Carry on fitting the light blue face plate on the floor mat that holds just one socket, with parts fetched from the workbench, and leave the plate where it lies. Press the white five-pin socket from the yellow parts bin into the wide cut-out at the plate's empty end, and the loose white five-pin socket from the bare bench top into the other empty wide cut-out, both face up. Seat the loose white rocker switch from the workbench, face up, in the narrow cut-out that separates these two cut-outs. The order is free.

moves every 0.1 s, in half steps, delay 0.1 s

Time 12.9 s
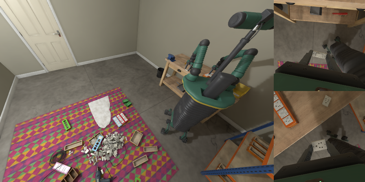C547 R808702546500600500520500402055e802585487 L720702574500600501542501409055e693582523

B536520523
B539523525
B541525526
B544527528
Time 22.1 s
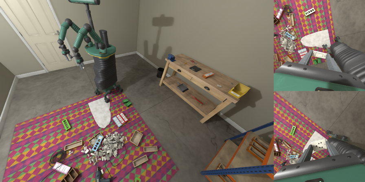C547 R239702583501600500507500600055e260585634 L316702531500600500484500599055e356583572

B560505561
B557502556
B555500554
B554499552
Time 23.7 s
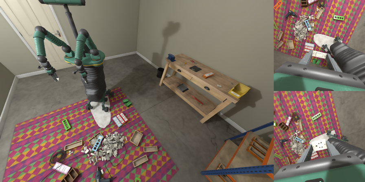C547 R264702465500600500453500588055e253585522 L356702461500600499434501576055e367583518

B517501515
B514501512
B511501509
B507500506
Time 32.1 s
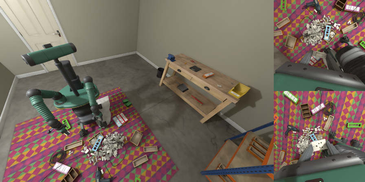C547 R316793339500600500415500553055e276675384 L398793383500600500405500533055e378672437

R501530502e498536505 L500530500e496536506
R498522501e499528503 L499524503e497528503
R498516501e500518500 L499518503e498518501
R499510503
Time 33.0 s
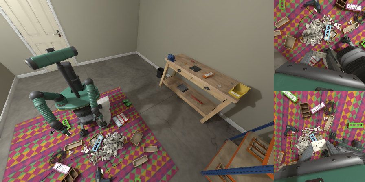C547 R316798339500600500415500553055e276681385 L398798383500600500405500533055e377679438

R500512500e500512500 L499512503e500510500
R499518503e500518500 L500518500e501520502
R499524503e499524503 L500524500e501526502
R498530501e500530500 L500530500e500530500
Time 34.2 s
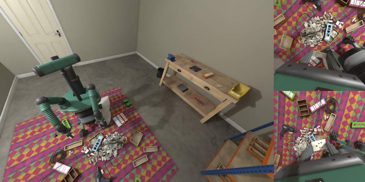C547 R316820339500600500415500553055e276703384 L398820383500600500405500533055e378700437

R498544501e500542500 L500542500e500542500
R501544502e500542500 L498544501e500542500
R501542502e500542500 L499542503e501540502
R500542500e500542500 L499542503e500542500
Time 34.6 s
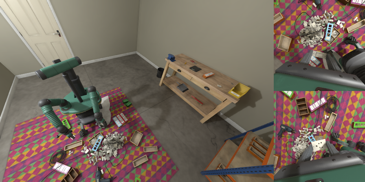C547 R316830339500600500415500553055e276712384 L398830383500600500405500533055e378709437

R498542501e500542500 L500542500e498542501
R499544503e500542500 L500544500e499544498
R501544502e500542500 L500544500e500542500
R500542500e500542500 L498542501e501542502
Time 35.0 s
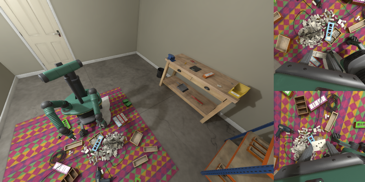C547 R316839339500600500415500553055e276721384 L398839383500600500405500533055e378718437

R500544500e500542500 L499544503e500542500
R498544501e500542500 L501544502e500542500
R499542503e500542500 L500542500e500542500
R501540502e501540502 L500540500e498542501
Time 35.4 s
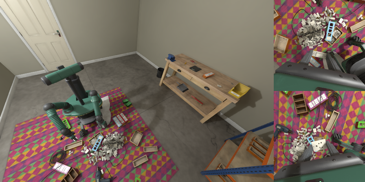C547 R316848339500600500415500553055e276730384 L398848383500600500405500533055e378727437

R500540500e501542502 L498540501e499540503
R500544500e500544500 L498544501e500542500
R498544501e500542500 L501544502e500542500
R498542501e500540500 L501542502e500542500
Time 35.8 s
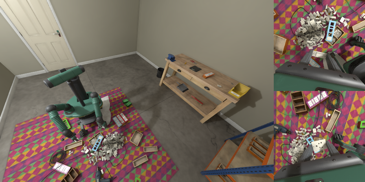C547 R316857339500600500415500553055e276739384 L398856383500600500405500533055e378736437

R501542502e500542500 L500544500e500542500
R501546502e500544500 L500546500e500544500
R500546500e500544500 L500546500e500544500
R498542501e500542500 L499542503e499542503
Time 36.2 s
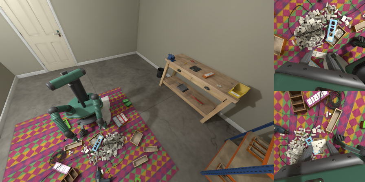C547 R316866339500600500415500553055e276748384 L398866383500600500405500533055e378745437

R498540501e498540501 L499540503e499540503
R500542500e500540500 L500540500e500540500
R500542500e500540500 L500542500e500540500
R501542502e500542500 L500544500e500542500
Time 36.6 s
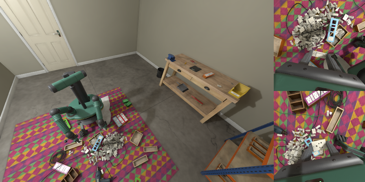C547 R316874339500600500415500553055e276757384 L398874383500600500405500533055e378754437

R501542502e500542500 L498544501e500542500
R500542500e500542500 L500542500e500540500
R498542501e500540500 L501542502e500540500
R498542501e501540502 L501540502e499540503
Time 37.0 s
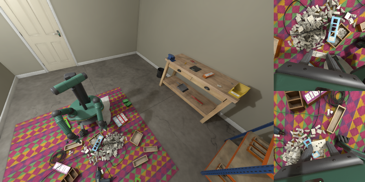C547 R316883339500600500415500553055e276765384 L398883383500600500405500533055e378763437

R500542500e501542502 L498542501e499540503
R500540500e499542503 L498540501e499540503
R501534502e498538505 L500536500e498538505
R501528502e498532505 L500528500e498534505
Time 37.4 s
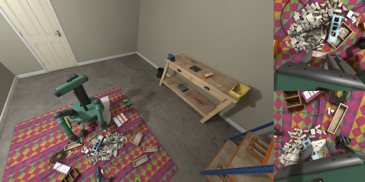C547 R316891339500600500415500553055e276774384 L398891383500600500405501533055e377771437

R500522500e499524503 L500520500e497524503
R498514501e500514500 L498514501e498514501
R498508501
hold
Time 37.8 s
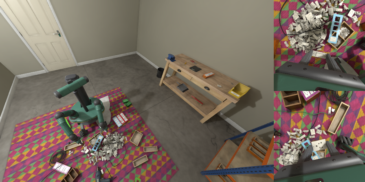C547 R316894339500600500415500553055e276777385 L398894383500600500405501533055e377775438

L501504502
hold
hold
hold
R507510491500496500500 L484518485
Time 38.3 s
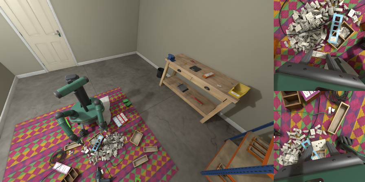C547 R316894339500600500415500553055e276777385 L398894383500600500405500533055e377775438

R517518481500492500500 L467536467500498500500
R522528473500492500500 L453550453
R525530468498492501500 L447556447500498500500
R526532465498492501500 L444560444498498501500
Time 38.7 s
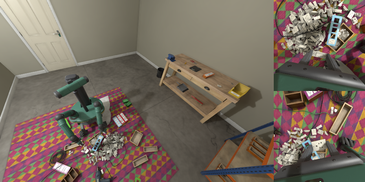C547 R320898335500600501413499549055e279783378 L390902375500600500405500532055e376781428

R528530467499492498500 L441562442498498501500
R528530467499490498500 L441560442498498501500
R528532467497490499500 L441560442
R528532467497492499500 L443560442497498499500
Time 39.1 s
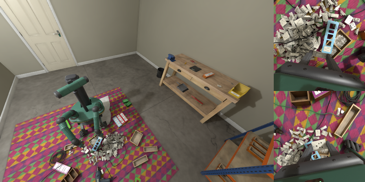C547 R326905327500600501410499543055e283791371 L378915363500600501405500530055e372792415

R528530465498492501500 L443560442497496499500
R528530465500492500500 L443560442
R528530467499492498500 L444564444498498501500
R527530467497492499500 L450570450
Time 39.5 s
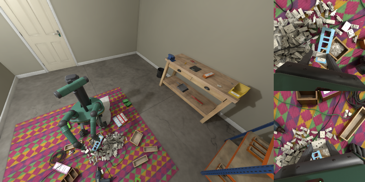C547 R332911320500600501407499537055e287801366 L366928351500600501404500528055e365806404

R528530467498490501500 L459576457498498501500
R528532467498490501500 L472572470498498501500
R527530467499492498500 L483564483498498501500
R522524473499492498500 L494548494
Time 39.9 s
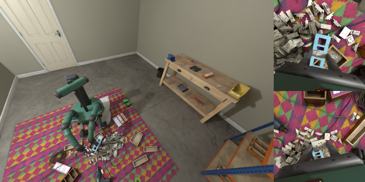C547 R337918313499600501405499531055e292812362 L358943343500600501404500527055e361821397

R518518479497492499500 L499532498
R511510488 L499516498
R503504497498498501500 L500506500
hold
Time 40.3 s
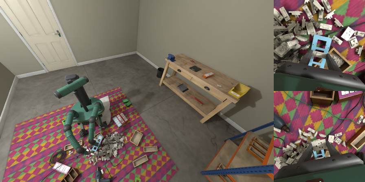C547 R340921309500600500404500527055e294817361 L357949342500600500404500527055e361825396

hold
hold
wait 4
R502504499 L502504499
L501506497
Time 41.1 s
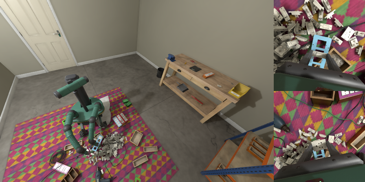C547 R340921309500600500404500526055e294818361 L357949342500600500404500527055e361825396

hold
L500502500
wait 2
L499508503
L499516503
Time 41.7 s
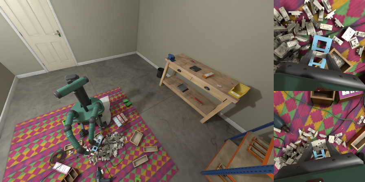C547 R341921309500600500404500526055e294818361 L358950342500600500404500527055e361826396

L499520503
L500516500
L499512498
L500510500
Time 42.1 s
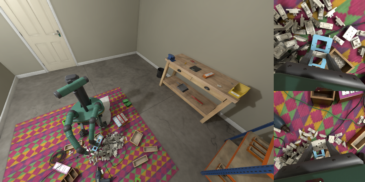C547 R341921309500600500404500526055e294818361 L357953342500600500404500527055e361829396

L501508502
L500506500
hold
L500504500
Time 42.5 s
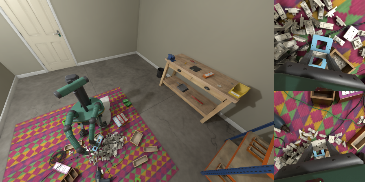C547 R341921309500600500404500526055e294818361 L357954342500600500404500527055e361830396

hold
hold
L500502500500500500512
hold
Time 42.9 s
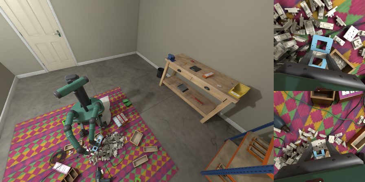C547 R341921309500600500404500526055e294818361 L357954342500600500404500527055e361830396

hold
L500502500497500499500
L500500500
hold
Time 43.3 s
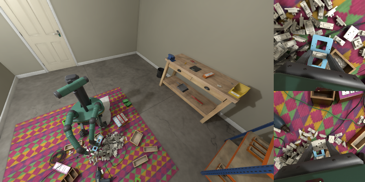C547 R341921309500600500404500526055e294818361 L357955342500600500404500527067e360829396

R503502501 L501492502
R504504505 L501478502
R507508513 L501464510499504503500
R508510516 L504454524493514505500
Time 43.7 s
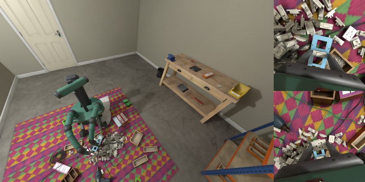C547 R341922310500600500404500527055e295818361 L357950343500600499404500528067e361825397

R513516525 L507460542489522506460
R518522534 L508478559488524508460
R524530544 L512494568490524508460
R530534553 L511498573490524508471
